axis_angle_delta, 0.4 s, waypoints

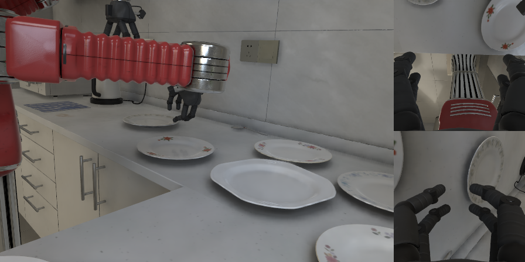R 652 -2 912, 11 67 -74, 12 73 68, 35, tips 18 -28 147, 18 23 147, -18 23 147, -18 -23 147. L 467 67 1111, 0 0 -100, 0 -100 0, 126, tips 18 74 147, 18 -74 147, -18 -74 147, -18 74 147. Camera -78 -808 1120, 70 67 -24, 70 -71 5

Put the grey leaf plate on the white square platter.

right position: 2.4 7.5 -2.4; rotation: 0.96 -0.11 -0.26 4.5; gripper: 2.9; thumb: 0.0 0.5 0.0; index: 0.0 0.0 0.0; middle: 0.0 0.0 0.0; ring: 0.0 0.0 0.0
left position: 0.0 0.0 0.0
